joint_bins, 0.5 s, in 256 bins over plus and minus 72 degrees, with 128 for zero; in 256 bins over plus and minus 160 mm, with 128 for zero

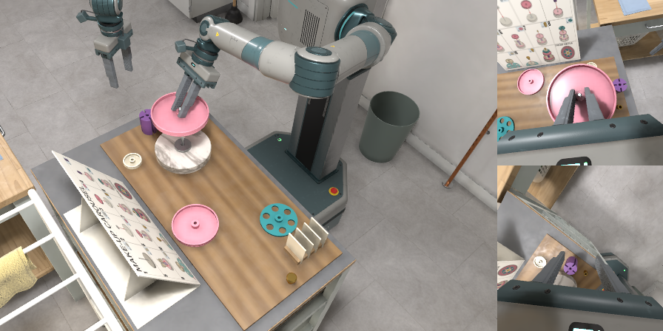R joints 106 33 -102 84 -77 89 -71, 685 -212 193, 0 0 -100, -86 -51 0, 75. L joints 112 20 -104 114 75 -78 97, 627 30 206, 50 0 -86, 1 -100 0, 23. Torso joints 722. Base. Camera 1101 863 1175, -42 -45 -79, -78 62 6

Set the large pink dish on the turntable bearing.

128 128 128 128 128 128 128 150 114 126 118 129 109 133 138 0 127 128 128 128
